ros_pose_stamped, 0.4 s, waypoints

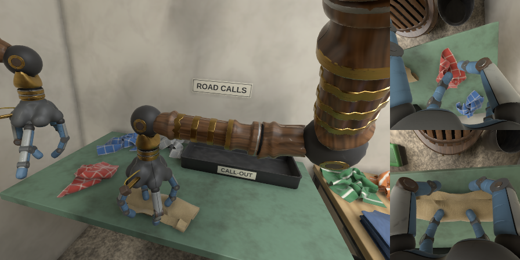R 388 37 35, 0 0 -100, 74 68 0, 90, tips 0 -55 179, 55 0 178, 0 54 179, -55 0 179. L 378 398 158, 0 0 -100, -50 86 0, 22, tips 0 21 179, 145 0 158, 0 -21 179, -146 0 157. Base. Camera -42 -196 485, 90 22 -36, 26 -96 6
right_pose: {position: {x: 0.3878, y: 0.0368, z: 0.0354}, orientation: {x: 0.403, y: 0.915, z: -0.001, w: 0.003}}
right_gripper: {position: 0.0897}
right_thumb: {thumb_x: 0.0000, thumb_y: -0.0548, thumb_z: 0.1788}
right_index: {index_x: 0.0545, index_y: 0.0001, index_z: 0.1785}
right_middle: {middle_x: 0.0002, middle_y: 0.0545, middle_z: 0.1787}
right_ring: {ring_x: -0.0546, ring_y: 0.0000, ring_z: 0.1788}
left_pose: {position: {x: 0.3777, y: 0.3983, z: 0.1578}, orientation: {x: -0.261, y: 0.965, z: 0.000, w: 0.001}}
left_gripper: {position: 0.0224}
left_thumb: {thumb_x: 0.0000, thumb_y: 0.0211, thumb_z: 0.1785}
left_index: {index_x: 0.1452, index_y: -0.0001, index_z: 0.1584}
left_middle: {middle_x: 0.0001, middle_y: -0.0209, middle_z: 0.1789}
left_ring: {ring_x: -0.1459, ring_y: -0.0002, ring_z: 0.1571}
base: {forward: 0.0000, left: 0.0000, turn_left: 0.000}

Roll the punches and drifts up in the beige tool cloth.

right_pose: {position: {x: 0.3897, y: 0.0369, z: 0.0334}, orientation: {x: 0.403, y: 0.915, z: -0.001, w: 0.002}}
right_gripper: {position: 0.0902}
right_thumb: {thumb_x: 0.0000, thumb_y: -0.0543, thumb_z: 0.1788}
right_index: {index_x: 0.0549, index_y: 0.0001, index_z: 0.1785}
right_middle: {middle_x: 0.0002, middle_y: 0.0549, middle_z: 0.1788}
right_ring: {ring_x: -0.0544, ring_y: 0.0000, ring_z: 0.1784}
left_gripper: {position: 0.0222}
left_thumb: {thumb_x: 0.0000, thumb_y: 0.0219, thumb_z: 0.1785}
left_index: {index_x: 0.1463, index_y: -0.0001, index_z: 0.1576}
left_middle: {middle_x: 0.0000, middle_y: -0.0207, middle_z: 0.1789}
left_ring: {ring_x: -0.1460, ring_y: -0.0002, ring_z: 0.1570}
base: {forward: 0.0000, left: 0.0001, turn_left: 0.000}
